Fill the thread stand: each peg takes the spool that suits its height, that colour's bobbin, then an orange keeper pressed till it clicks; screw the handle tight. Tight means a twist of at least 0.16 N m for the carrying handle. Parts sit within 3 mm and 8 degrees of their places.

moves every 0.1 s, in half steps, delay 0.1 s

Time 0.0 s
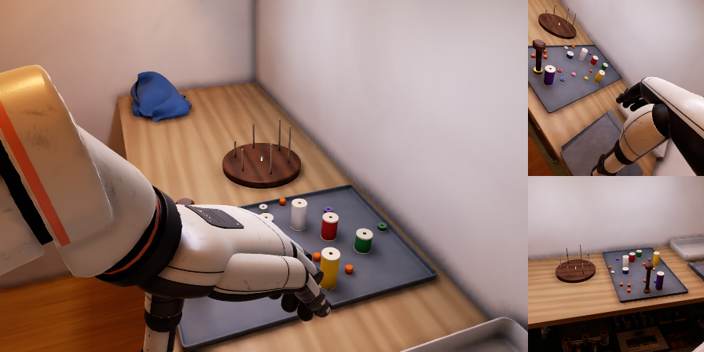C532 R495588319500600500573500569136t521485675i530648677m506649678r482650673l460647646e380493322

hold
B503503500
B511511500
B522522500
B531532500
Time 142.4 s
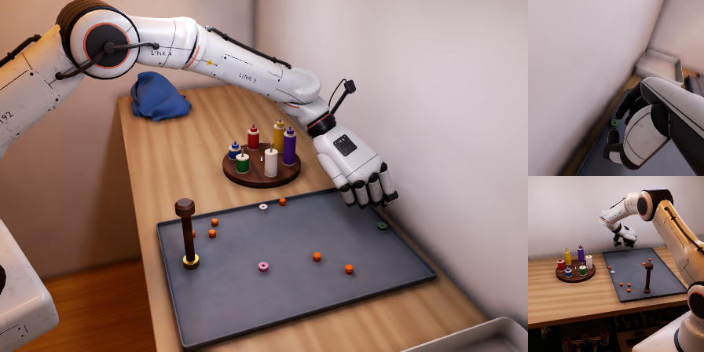C532 R568633441538591516544497410012t525543655i525591657m509562605r486557594l469555584e443537406

R524546465501522494500
R515544478499514497500
R504530493
R498514499
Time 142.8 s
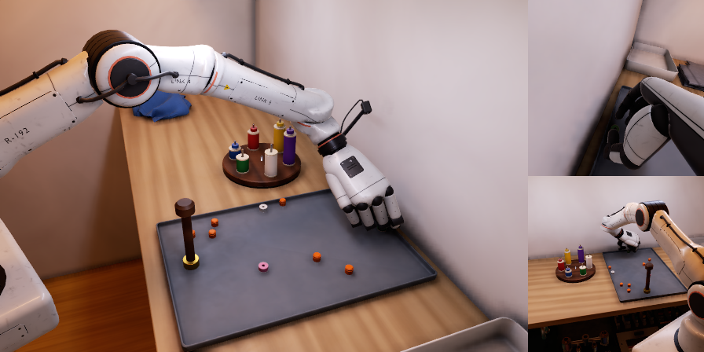C532 R573642435542590510530497405012t525543655i525591657m509562605r486557594l469555584e449549407

hold
hold
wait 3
R497498501
hold
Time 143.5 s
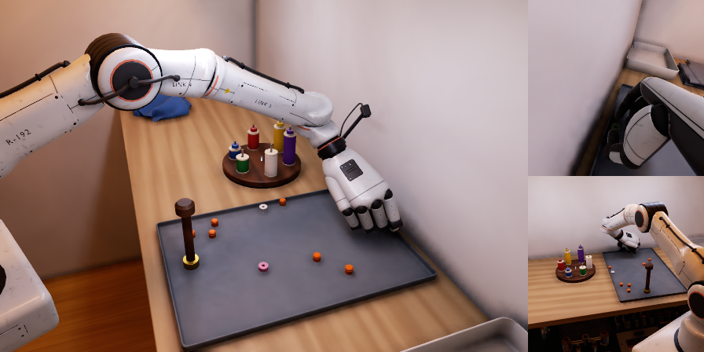C532 R572643435542590510530496405012t525543655i525591657m509562605r486557594l469555584e449550408

hold
R499498497
R500506491
R499514486
R500522488
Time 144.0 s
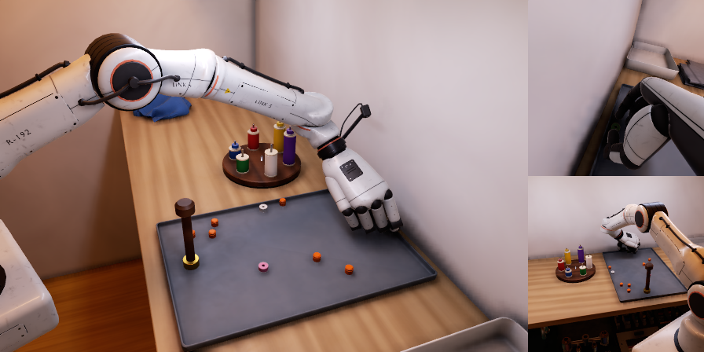C532 R572644434542590510530496405012t525543655i525591657m509562605r486557594l469555584e450550408

R498522495501500498500
R498516499
hold
Rt499499501
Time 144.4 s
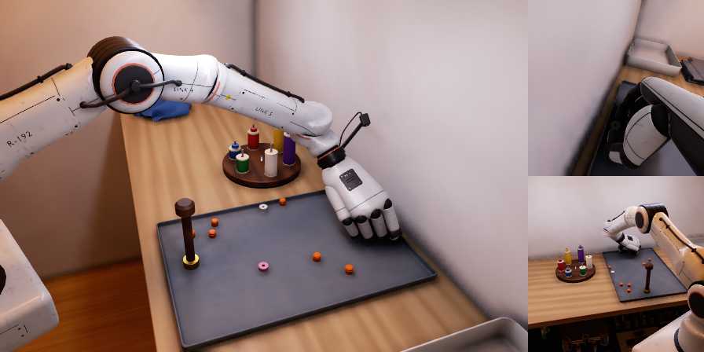C532 R573648433543590510530497405011t525543654i525591657m509562605r486557594l469555584e450551408

hold
Rt499501501i500497500
Rt499504501i500495500
Ri500495500
Ri500494500
Rt499502500i501494499
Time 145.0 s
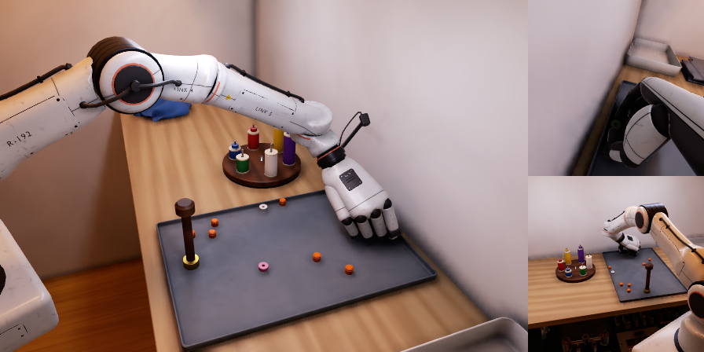C532 R573648434543590511531497405007t525546654i525587657m509562605r486557594l469555584e450551408

Rt499499500i500498499r500500499l501500500
Rt500501499i501497498m500500497r500501496l501501498
Rt500503498i501497497m500499495r500500496l501501496
Rr500500496
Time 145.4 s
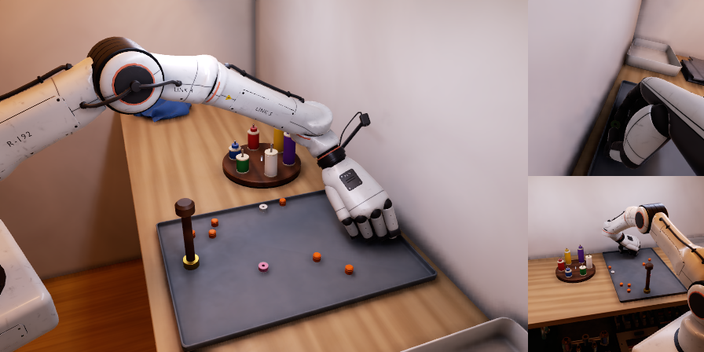C532 R573648433542590511530497405006t525546654i525585657m509562604r486557593l470556584e450551408

Rt499505499i500495498m500500495r500500496l501501496
Rm500500495r500500496l501501497
Rr500501496l501501497
Rm500500496r500501496l500501497
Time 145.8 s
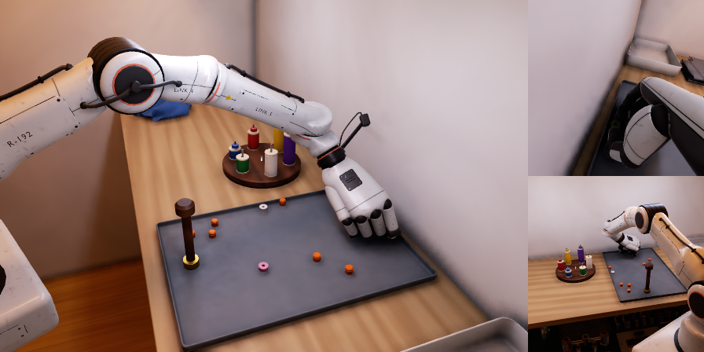C532 R573648433543590510530497405004t525547653i525584656m509561598r486557587l470557579e450551408

R498498496m500500496r500501496l500501497
R494478499
R488456505500498500500t500504499m500501496r499501496l500501497
R465438521500494500500i501496499
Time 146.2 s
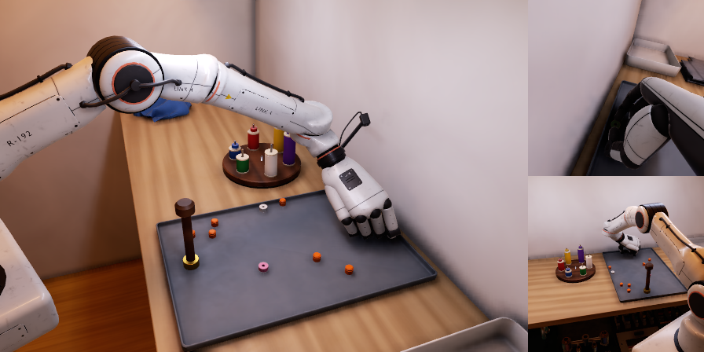C532 R572647433542590510530497405004t524547654i525584656m509561593r486558583l470558575e450550407

R437442538500490500500t501505498m500502498r499502498l500501498
R423450551500486500500m500502498r500502499
R419458553499482502500t501506498i501495498r500502499
R418466552499478502500
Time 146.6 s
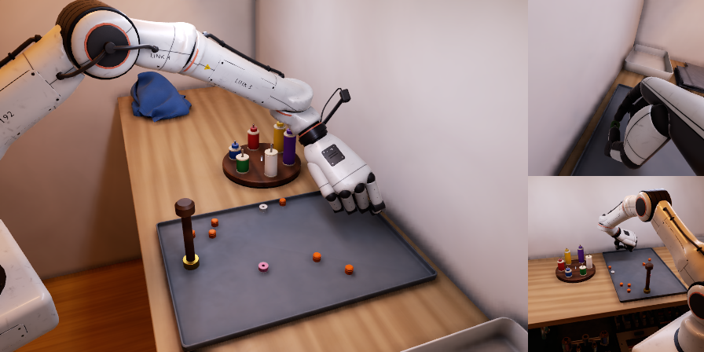C532 R561635441542590514538497407005t524547654i526584657m509563590r486560580l469560573e441536408

R415470553499476502500
R415472553501476503500
R417472554501474503500
R415474553502472501500
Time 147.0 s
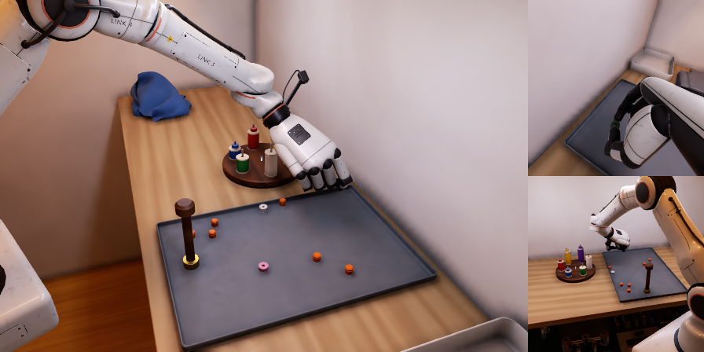C532 R543628453539590520553496415005t525547654i526584657m509564589r486561580l469560573e429522407

R415476553502472501500
R417478554499474502500
R417480554499474502500
R417482554501474503500
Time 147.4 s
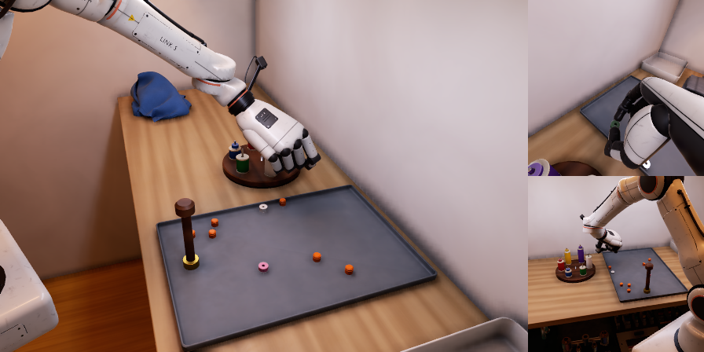C532 R524623466534590528569496428005t525547654i526584657m509564589r486561580l469560573e417513405

R416484556501474503500
R413488556501476503500
R417494554501480503500
R424506549502484501500
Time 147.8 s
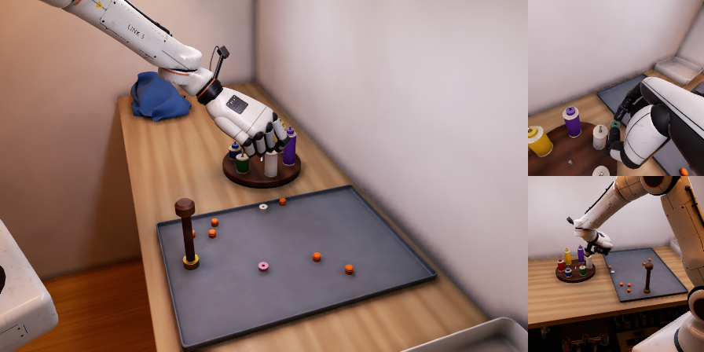C532 R505620479528590533581496442005t525547654i526584657m509564589r486561580l469560573e408508403

R439518539502488501500
R464528523
R486526508
R498516499501498503500
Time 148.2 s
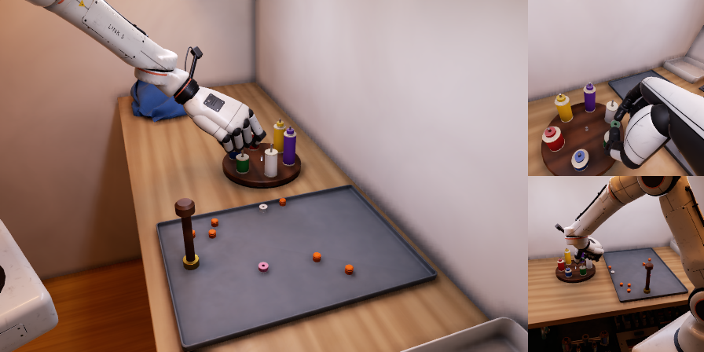C532 R492624488526590536586496449005t525547654i526584657m509564589r486561580l469560573e404508406

Rt502504499i500496498m500500501
Rt501502500i500497499m500499503r500500501l501499501
Rm500499505r500499503l501498503
Rm500499505r500499504l501498504
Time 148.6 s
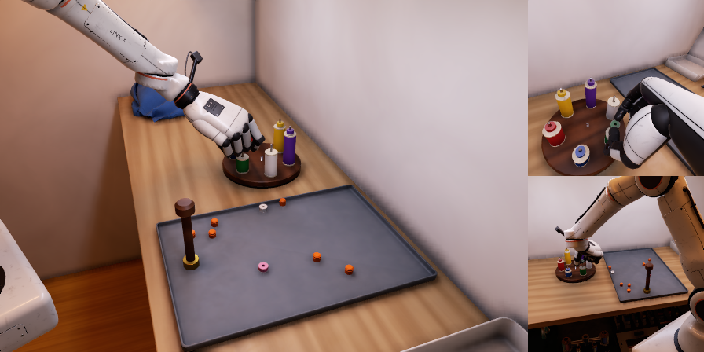C532 R492626488524590536586497450006t526547654i525584657m509564590r486561580l469559573e404509407

Rm500499504
R502498497
Rr500499501
hold
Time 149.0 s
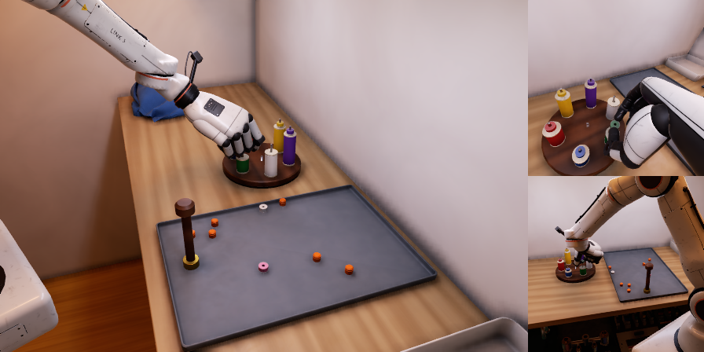C532 R492626488524590536586497450005t525546655i525584657m509562595r486559584l470557576e404509407

hold
R499500497
R499502497
R499506497
R499508497
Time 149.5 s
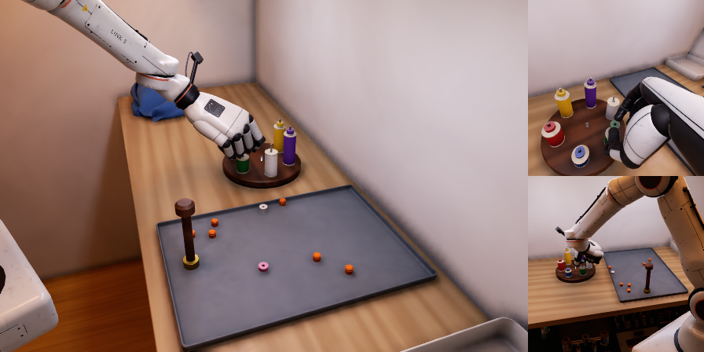C532 R492626488524590536586497450005t525547655i525584657m509562595r486559585l470557577e404509407

R501508498
R499508497
R499498497t500504499
Rm500501499r499501499
